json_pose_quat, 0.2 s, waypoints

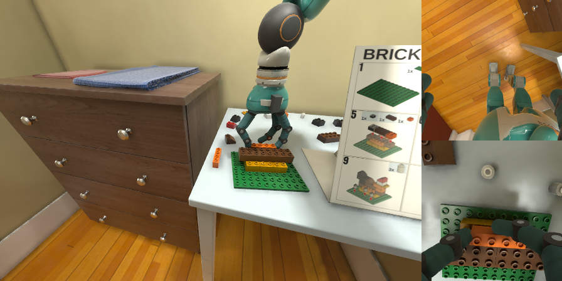R 294 -378 52, -2 -3 -100, -65 -76 4, 38, tips 0 -29 144, 12 8 140, -12 44 147. L 348 132 389, 0 0 -100, 0 -100 0, 126, tips 0 75 145, 12 -74 147, -12 -74 147. Base. Head -46 32. Camera 170 -64 255, 59 -61 -53, -72 -70 0
{"right": {"position": [0.294, -0.378, 0.052], "rotation": [0.017, 0.938, -0.346, -0.006], "gripper": 0.038, "thumb": [0.000, -0.029, 0.144], "index": [0.012, 0.008, 0.140], "middle": [-0.012, 0.044, 0.147]}, "left": {"position": [0.348, 0.132, 0.389], "rotation": [0.001, -1.000, 0.000, 0.000], "gripper": 0.126, "thumb": [0.000, 0.075, 0.145], "index": [0.012, -0.074, 0.147], "middle": [-0.012, -0.074, 0.147]}, "base": [0.000, 0.000, 0.000], "head": [-0.799, 0.561]}

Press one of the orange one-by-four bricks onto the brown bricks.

{"right": {"position": [0.293, -0.378, 0.050], "rotation": [0.016, 0.938, -0.347, -0.005], "gripper": 0.023, "thumb": [0.000, -0.004, 0.136], "index": [0.012, 0.007, 0.140], "middle": [-0.012, 0.002, 0.136]}, "head": [-0.797, 0.561]}
